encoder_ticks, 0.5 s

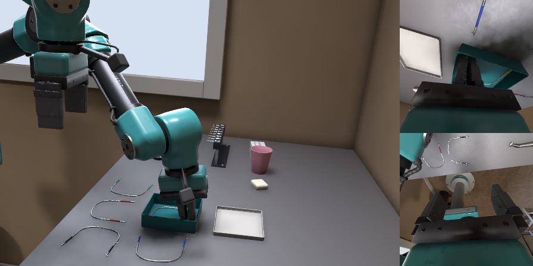R joints -15 21 111 -24 56 30, 546 -217 260, 0 0 -100, 0 -100 0, 94. L joints -27 71 67 -32 47 -41, 758 -101 23, 17 1 -98, -98 -1 -17, 6. Camera 815 -846 443, -6 95 -30, 99 8 6
1876,2286,3309,1780,2686,2386,94,1739,2855,2810,1683,2585,1586,6

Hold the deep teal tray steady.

1876,2286,3309,1780,2686,2386,94,1711,2779,2835,1711,2637,1575,46
